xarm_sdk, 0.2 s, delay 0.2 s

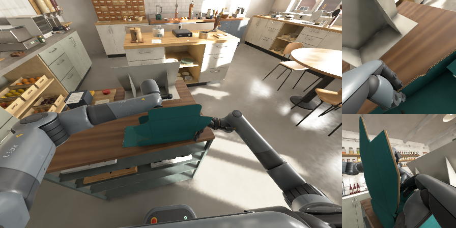R 474 -124 933, -31 86 -40, 71 49 51, 96, tips 16 -24 117, 28 93 125, 6 93 124, -17 92 120. L 597 35 914, -29 -2 -96, -95 -8 29, 0, tips 16 -37 123, 24 -51 124, 6 -52 124, -13 -51 120. Base. Camera 127 -7 1415, 69 -6 -72, -9 -100 0
right.set_servo_cartesian([474.3, -124.3, 933.1, 127.8, -49.8, 169.4])
right.set_gripper_position(850)
right.move_thumb(16.0, -23.9, 117.2)
right.move_index(27.8, 93.2, 125.3)
right.move_middle(5.6, 93.3, 124.4)
right.move_ring(-16.7, 92.2, 120.5)
left.set_servo_cartesian([596.6, 35.2, 914.2, 163.3, 0.5, -85.3])
left.set_gripper_position(0)
left.move_thumb(16.2, -37.1, 123.3)
left.move_index(23.8, -50.8, 124.2)
left.move_middle(5.6, -51.5, 123.5)
left.move_ring(-13.0, -51.5, 120.2)
base.move(0.0, 0.0, 0.0)

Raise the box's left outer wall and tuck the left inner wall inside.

right.set_servo_cartesian([476.6, -129.1, 931.1, 129.3, -48.2, 173.2])
right.move_thumb(15.3, -28.1, 115.1)
right.move_index(27.8, 93.5, 125.3)
right.move_middle(5.6, 93.6, 124.4)
right.move_ring(-16.6, 91.8, 120.7)
left.set_servo_cartesian([594.3, 35.7, 902.3, 162.5, 0.7, -85.2])
left.set_gripper_position(2)
left.move_thumb(19.9, -61.5, 113.3)
left.move_index(22.9, -39.3, 118.7)
left.move_middle(5.6, -46.0, 121.2)
left.move_ring(-13.0, -49.2, 119.4)
